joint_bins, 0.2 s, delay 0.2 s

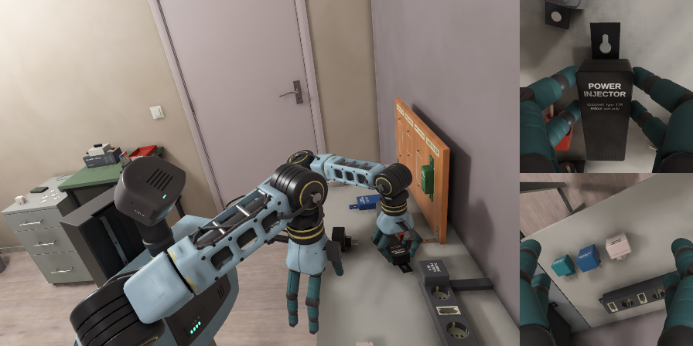R joints 140 2 -106 67 140 -100 -28, 411 34 225, 0 0 -100, 0 100 0, 112, tips 19 -66 131, 19 66 131, -19 66 131, -19 -66 131. L joints 124 66 -115 94 -77 95 -119, 477 375 51, 1 0 -100, -81 -59 -1, 39, tips 18 27 130, 19 -29 131, -19 -28 131, -19 27 131. Torso joints 481. Base. Camera 625 -337 688, -54 72 -43, 84 50 -21

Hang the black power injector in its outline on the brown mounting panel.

128 128 128 128 128 128 128 255 128 128 128 128 128 128 128 128 128 128 128 128 143 150 139 132 120 133 130 56 128 128 128 128 128 128 128 128 128 128 128 128 128 128 128 128
